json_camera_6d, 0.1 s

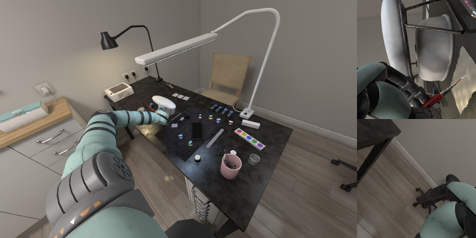R 475 290 265, 12 74 66, 71 -53 46, 81, tips 13 -10 103, 18 89 104, 3 90 105. L -155 -45 862, -56 21 80, -33 83 -45, 5, tips 13 -29 105, 21 -45 106, 6 -48 106. Base. Head 46 35. Camera 586, -12 -74 -67
{"right": {"position": [0.475, 0.290, 0.265], "rotation": [-0.695, -0.415, 0.588, 0.709, -0.532, 0.463], "gripper": 0.081, "thumb": [0.013, -0.010, 0.103], "index": [0.018, 0.089, 0.104], "middle": [0.003, 0.090, 0.105]}, "left": {"position": [-0.155, -0.045, 0.862], "rotation": [0.757, 0.517, 0.399, -0.332, 0.831, -0.447], "gripper": 0.005, "thumb": [0.013, -0.029, 0.105], "index": [0.021, -0.045, 0.106], "middle": [0.006, -0.048, 0.106]}, "base": [0.000, 0.000, 0.000], "head": [0.803, 0.614]}

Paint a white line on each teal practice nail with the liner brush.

{"right": {"position": [0.475, 0.290, 0.265], "rotation": [-0.695, -0.414, 0.588, 0.709, -0.532, 0.463], "gripper": 0.081, "thumb": [0.013, -0.010, 0.103], "index": [0.018, 0.089, 0.104], "middle": [0.003, 0.090, 0.105]}, "left": {"position": [-0.159, -0.044, 0.864], "rotation": [0.757, 0.517, 0.399, -0.332, 0.831, -0.447], "gripper": 0.000, "thumb": [0.016, -0.039, 0.102], "index": [0.019, -0.039, 0.104], "middle": [0.005, -0.045, 0.104]}, "base": [0.000, 0.000, 0.000], "head": [0.803, 0.614]}
